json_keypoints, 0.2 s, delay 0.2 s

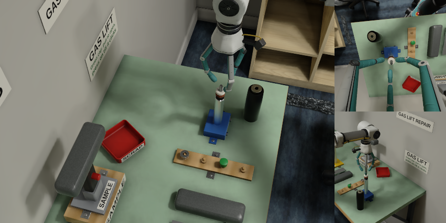R 599 -71 226, 0 -1 -100, -15 99 0, 39, tips 0 -26 199, 22 13 199, -22 13 199. Camera -22 434 1160, 53 -27 -80, -50 -87 -3
{"arm": {"points": [599.8, -70.9, 346.3, 603.9, -100.5, 226.4, 595.0, -42.4, 226.2], "thumb": [0.0, -26.4, 199.3], "index": [21.9, 13.0, 199.2], "middle": [-22.1, 12.6, 199.2]}}

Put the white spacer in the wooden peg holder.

{"arm": {"points": [601.1, -64.7, 310.5, 605.4, -90.8, 190.6, 597.4, -38.6, 190.5], "thumb": [0.0, -25.2, 199.2], "index": [21.8, 12.8, 199.6], "middle": [-22.0, 12.5, 199.6]}}
